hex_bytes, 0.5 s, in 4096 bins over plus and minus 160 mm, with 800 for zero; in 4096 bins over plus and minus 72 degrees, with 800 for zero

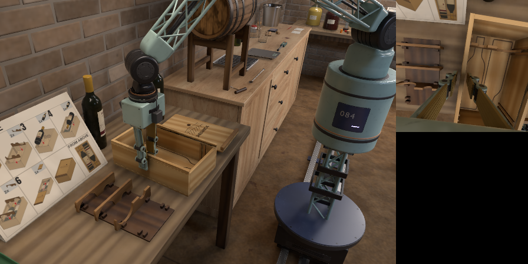R -156 648 878, 0 100 0, 50 0 86, 32. Camera 730, 2 52 86, 100 -3 0

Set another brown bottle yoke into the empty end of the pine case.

77C7184308657EB95CCC0
